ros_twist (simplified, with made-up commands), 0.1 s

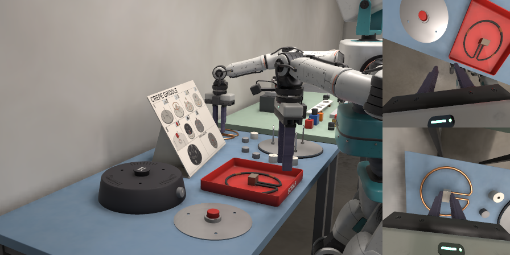R 606 -400 26, 0 0 -100, -97 26 0, 24. L 291 322 138, 0 0 -100, 24 -97 0, 52. Base. Camera 267 1398 502, 25 -94 -25, -97 -25 0

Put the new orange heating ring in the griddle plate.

right_twist: {linear: {x: 0.000, y: 0.000, z: 0.020}, angular: {x: 0.00, y: 0.00, z: 0.00}}
right_gripper: {position: 0.000}
left_twist: {linear: {x: 0.000, y: 0.000, z: 0.000}, angular: {x: 0.00, y: 0.00, z: 0.00}}
left_gripper: {position: 0.052}
cmd_vel: {linear: {x: 0.000, y: 0.000}, angular: {z: 0.00}}
